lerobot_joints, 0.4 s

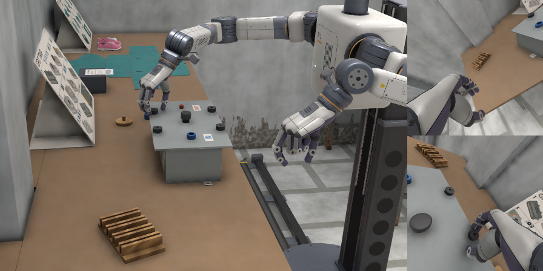R joints 80 35 -81 90 64 -60 29, 642 -90 132, 0 0 -100, 87 49 0, 41, tips 15 19 124, 24 75 125, 7 75 125, -10 40 66, -22 39 59. L joints 105 111 -90 124 85 -69 14, 379 481 218, 0 0 -100, -100 0 0, 42, tips 15 -18 124, 24 -76 126, 7 -75 126, -10 -40 66, -22 -40 59. Torso joints 657. Base. Camera 792 1525 752, -17 -90 -40, -98 18 3
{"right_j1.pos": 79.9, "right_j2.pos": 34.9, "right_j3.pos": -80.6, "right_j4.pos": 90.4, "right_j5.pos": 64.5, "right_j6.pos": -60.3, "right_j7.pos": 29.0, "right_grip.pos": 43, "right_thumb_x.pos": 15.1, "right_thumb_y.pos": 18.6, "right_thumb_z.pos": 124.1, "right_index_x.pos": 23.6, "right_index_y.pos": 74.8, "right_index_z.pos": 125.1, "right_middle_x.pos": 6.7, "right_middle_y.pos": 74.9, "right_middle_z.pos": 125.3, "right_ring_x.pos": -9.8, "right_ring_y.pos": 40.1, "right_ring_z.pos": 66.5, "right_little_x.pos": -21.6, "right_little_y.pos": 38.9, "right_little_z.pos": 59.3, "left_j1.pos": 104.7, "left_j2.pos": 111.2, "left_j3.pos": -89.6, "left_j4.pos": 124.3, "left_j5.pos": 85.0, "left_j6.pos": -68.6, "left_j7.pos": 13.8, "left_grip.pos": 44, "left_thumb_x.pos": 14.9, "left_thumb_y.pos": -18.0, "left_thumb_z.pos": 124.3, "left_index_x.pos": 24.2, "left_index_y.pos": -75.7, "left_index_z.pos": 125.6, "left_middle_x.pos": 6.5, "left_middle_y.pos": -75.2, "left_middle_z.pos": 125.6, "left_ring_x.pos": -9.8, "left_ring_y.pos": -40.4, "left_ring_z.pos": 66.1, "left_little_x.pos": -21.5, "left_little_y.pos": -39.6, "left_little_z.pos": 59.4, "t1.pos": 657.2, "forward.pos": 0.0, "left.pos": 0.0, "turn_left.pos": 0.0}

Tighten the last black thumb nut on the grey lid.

{"right_j1.pos": 79.8, "right_j2.pos": 34.0, "right_j3.pos": -80.6, "right_j4.pos": 88.9, "right_j5.pos": 64.6, "right_j6.pos": -60.0, "right_j7.pos": 28.3, "right_grip.pos": 29, "right_thumb_x.pos": 15.2, "right_thumb_y.pos": 25.1, "right_thumb_z.pos": 124.1, "right_index_x.pos": 23.5, "right_index_y.pos": 67.7, "right_index_z.pos": 125.1, "right_middle_x.pos": 6.7, "right_middle_y.pos": 66.2, "right_middle_z.pos": 125.3, "right_ring_x.pos": -9.9, "right_ring_y.pos": 40.5, "right_ring_z.pos": 66.0, "right_little_x.pos": -20.9, "right_little_y.pos": 38.6, "right_little_z.pos": 59.8, "left_j1.pos": 104.8, "left_j2.pos": 111.3, "left_j3.pos": -89.6, "left_j4.pos": 124.4, "left_j5.pos": 85.0, "left_j6.pos": -68.6, "left_j7.pos": 13.8, "left_grip.pos": 44, "left_thumb_x.pos": 14.9, "left_thumb_y.pos": -17.8, "left_thumb_z.pos": 124.3, "left_index_x.pos": 24.2, "left_index_y.pos": -75.5, "left_index_z.pos": 125.6, "left_middle_x.pos": 6.5, "left_middle_y.pos": -75.7, "left_middle_z.pos": 125.6, "left_ring_x.pos": -9.8, "left_ring_y.pos": -39.8, "left_ring_z.pos": 65.4, "left_little_x.pos": -21.4, "left_little_y.pos": -39.6, "left_little_z.pos": 58.7, "t1.pos": 657.2, "forward.pos": 0.0, "left.pos": 0.0, "turn_left.pos": 0.0}
